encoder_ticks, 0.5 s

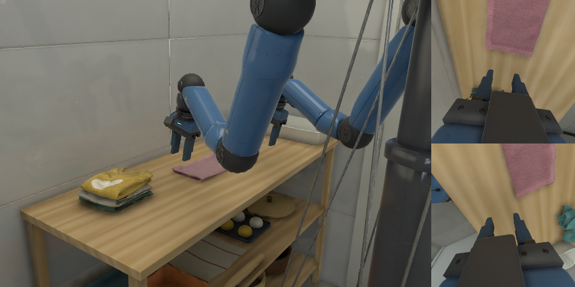R joints -6 18 99 2 -105 -96, 569 -153 98, 20 6 -98, 95 22 21, 45. L joints -6 18 98 -5 -106 -68, 570 184 98, 19 6 -98, -93 -31 -20, 43. Torso joints 658. Base. Camera -526 711 526, 82 -49 -31, -51 -86 2
1975,2252,3169,2073,857,954,45,1981,2256,3163,1991,847,1277,43,658,0,0,2048

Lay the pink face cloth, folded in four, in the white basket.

1959,2265,3146,2083,873,1086,48,1962,2292,3107,1993,859,1183,46,658,0,0,2048
